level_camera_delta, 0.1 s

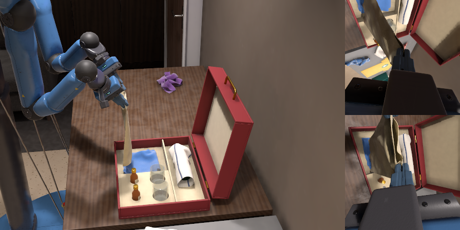R -170 830 1406, 49 78 39, 81 -57 12, 2. L -188 829 1514, 57 72 -39, 81 -57 12, 2. Base. Camera 1172, 1 53 85, 100 -1 0

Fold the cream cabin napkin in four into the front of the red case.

R495512500499500503502 L495512501500500503498
